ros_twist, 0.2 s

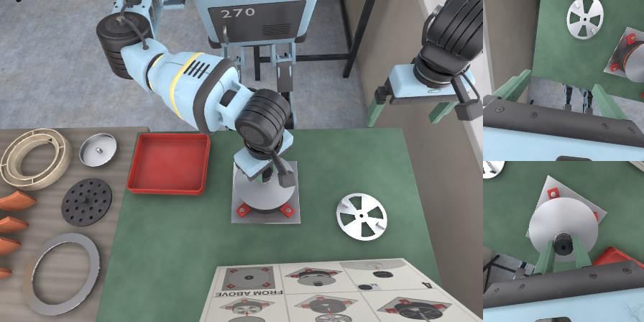R 578 1 970, 0 1 -100, 63 -78 0, 31. L 522 271 1076, 0 0 -100, 0 -100 0, 110. Base. Camera 850 -6 1569, -45 -7 -89, 1 100 -8

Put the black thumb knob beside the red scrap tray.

right_twist: {linear: {x: 0.004, y: -0.004, z: 0.050}, angular: {x: 0.00, y: 0.00, z: 0.00}}
right_gripper: {position: 0.000}
left_twist: {linear: {x: 0.018, y: -0.089, z: -0.018}, angular: {x: 0.00, y: 0.00, z: -0.09}}
left_gripper: {position: 0.070}
cmd_vel: {linear: {x: 0.000, y: 0.000}, angular: {z: 0.00}}
